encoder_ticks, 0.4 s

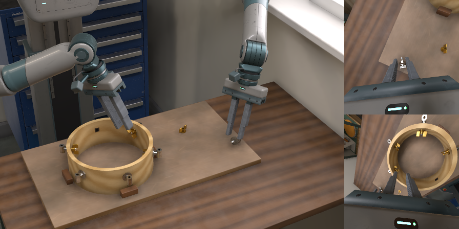R joints 60 17 -59 101 -121 91 128, 631 34 168, 20 33 -92, -82 -46 -34, 32. L joints 80 57 -101 85 96 -53 -31, 673 384 66, 20 -27 -94, -82 -57 0, 29. Torso joints 824. Camera 1919 -360 1152, -75 32 -58, 39 92 1
2734,2243,1375,3196,675,3087,3505,32,2957,2695,902,3015,3140,1448,1701,29,824

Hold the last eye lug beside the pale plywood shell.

2734,2243,1375,3197,674,3087,3505,32,2933,2676,902,2998,3129,1471,1715,29,824
